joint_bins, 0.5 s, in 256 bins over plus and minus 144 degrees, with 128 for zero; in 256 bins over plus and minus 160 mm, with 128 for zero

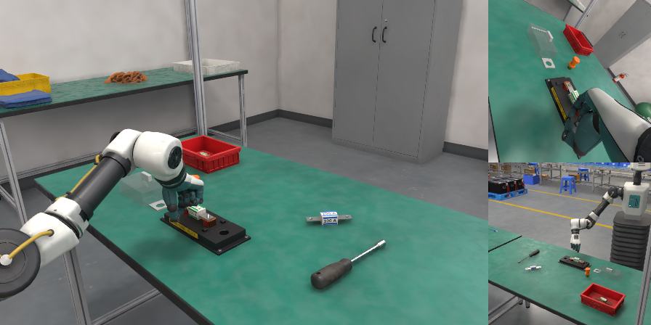R joints 15 34 101 44 -76 -14, 504 -362 67, 0 0 -100, 93 36 0, 0, tips 18 35 107, 19 56 108, 7 45 64, -10 42 58, -22 41 53. Torso joints 351. Base. Camera -122 -950 513, 78 51 -35, 53 -84 -4

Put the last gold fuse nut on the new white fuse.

147 124 102 135 122 99 0 128 128 128 128 128 128 128 128 128 128 128 128 128 128 128 128 128 128 128
